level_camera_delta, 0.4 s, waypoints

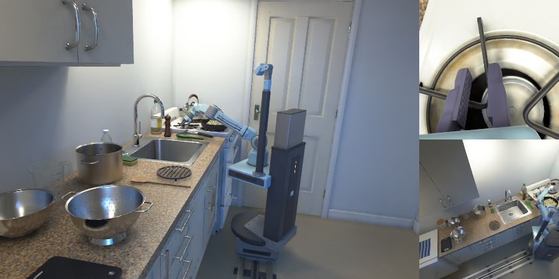R -221 504 2422, -69 71 -16, -25 -2 97, 20. Base. Camera 558, 1 25 97, 100 -4 0

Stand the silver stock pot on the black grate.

R506397499499500500507 B500500500
